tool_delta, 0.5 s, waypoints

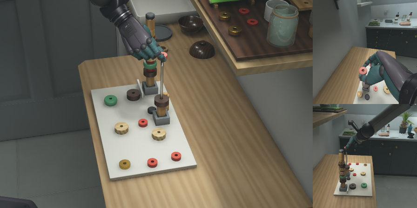R 19 800 1247, 63 77 14, 21 0 -98, 13, tips 16 26 124, 15 65 126, 7 44 65, -10 43 57, -22 41 52. Base. Camera 1061, 0 62 79, 100 -1 0

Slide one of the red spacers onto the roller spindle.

R445500565500500500487t500507499i501493498m500500500r500500500l500500500
